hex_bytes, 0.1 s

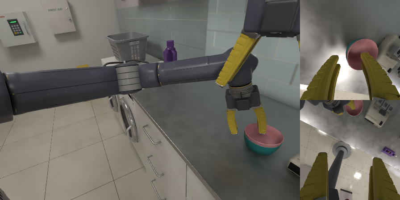R 189 153 261, 0 100 0, 72 0 -69, 110. L 298 400 438, 26 96 -11, 88 -28 -38, 60. Camera 1379, -5 49 87, 99 10 0

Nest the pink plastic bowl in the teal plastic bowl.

8008008008008008000027FE81970D800800800169
